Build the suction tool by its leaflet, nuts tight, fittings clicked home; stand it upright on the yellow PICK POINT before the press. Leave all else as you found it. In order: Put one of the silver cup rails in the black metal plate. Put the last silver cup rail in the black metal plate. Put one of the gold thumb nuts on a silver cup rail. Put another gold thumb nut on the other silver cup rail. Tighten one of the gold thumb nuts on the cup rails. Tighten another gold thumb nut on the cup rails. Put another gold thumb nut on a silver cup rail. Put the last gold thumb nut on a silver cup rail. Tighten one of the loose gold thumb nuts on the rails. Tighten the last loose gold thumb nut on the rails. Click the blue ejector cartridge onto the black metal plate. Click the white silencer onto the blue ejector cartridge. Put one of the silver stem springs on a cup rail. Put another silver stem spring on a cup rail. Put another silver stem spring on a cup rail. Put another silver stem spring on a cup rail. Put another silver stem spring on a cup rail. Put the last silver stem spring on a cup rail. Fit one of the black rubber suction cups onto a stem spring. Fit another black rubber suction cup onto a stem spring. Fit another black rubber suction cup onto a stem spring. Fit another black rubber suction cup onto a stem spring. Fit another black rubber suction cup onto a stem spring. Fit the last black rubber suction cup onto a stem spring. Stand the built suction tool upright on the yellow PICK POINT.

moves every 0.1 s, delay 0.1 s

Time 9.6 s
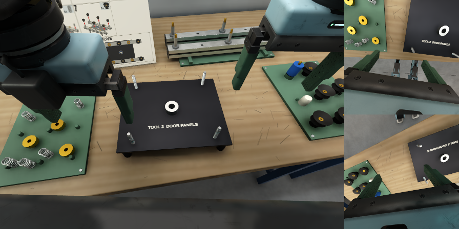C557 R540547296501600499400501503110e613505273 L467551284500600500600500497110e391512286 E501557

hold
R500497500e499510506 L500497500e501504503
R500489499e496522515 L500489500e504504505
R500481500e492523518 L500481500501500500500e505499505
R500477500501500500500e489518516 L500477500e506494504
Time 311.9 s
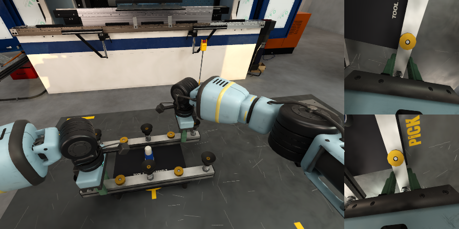C539 R507617358499600499485501599030e563553305 L448616310500600500515500401030e383556266 E491539

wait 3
R500500499500500500522 L500500499500500500522
R500504498 L500504498
R501509497 L501508497
R501509498 L500508498
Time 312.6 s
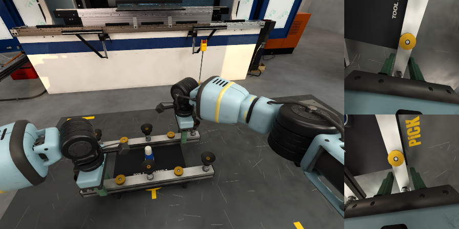C539 R507617359499600499484501599051e563554306 L448617310501600500515500401044e383556266 E491539

R501502500 L500502499
R501492499 L500492499
R500479500 L500479499
R500465500 L500466500
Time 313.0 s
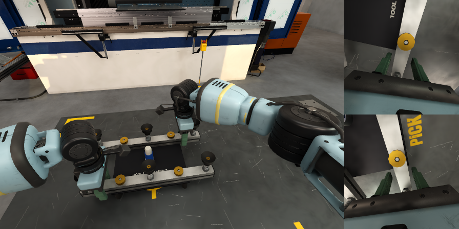C539 R507617358500600499485501599052e564554305 L448617309500600500515500401052e383556266 E491539

R500458499 L499458499
R503452498 L498452498
R507449497 L495449496e495473498
R521456493 L483456487
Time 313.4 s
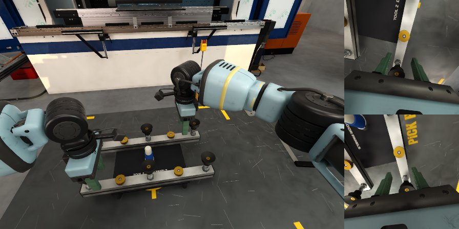C539 R508600358499600499484501599052e566545306 L448599309501600500515500401052e382549266 E491539

R534467488 L471467477
R542478484 L465479471
R543485484 L464485471
R535491487 L471491477
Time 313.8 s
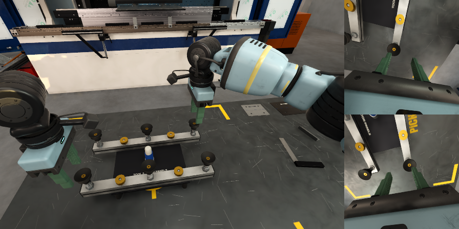C539 R521585354500600499484501599052e580538304 L437584300501600500515500401052e373541257 E491539

R524494491 L480494485
R512498496 L490498493
hold
hold
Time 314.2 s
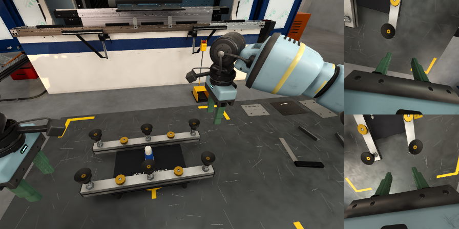C539 R532581350499600499484501599052e592538301 L428581293501600500515500401052e366541247 E491539

L500500500
hold
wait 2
R500501501 L500500501
hold
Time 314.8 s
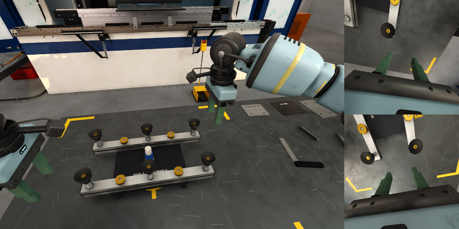C539 R532582350500600499484501599052e591538301 L427581293500600500515500401052e366541247 E491539

hold
hold
hold
hold
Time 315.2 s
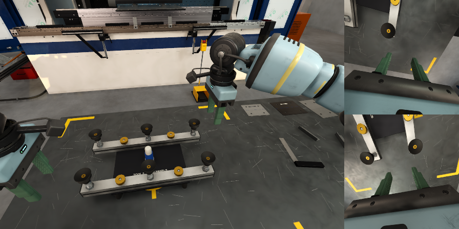C539 R532582350500600499484501599052e591538301 L427581293500600500515500401052e366541247 E491539

hold
hold
hold
hold
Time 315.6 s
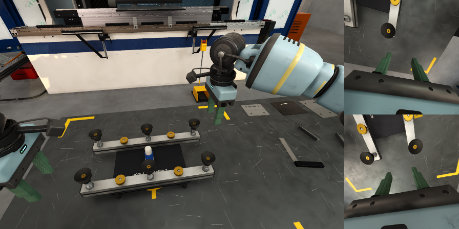C539 R532582350500600499484501599052e591538301 L428581293500600500515500401052e366541247 E491539

done
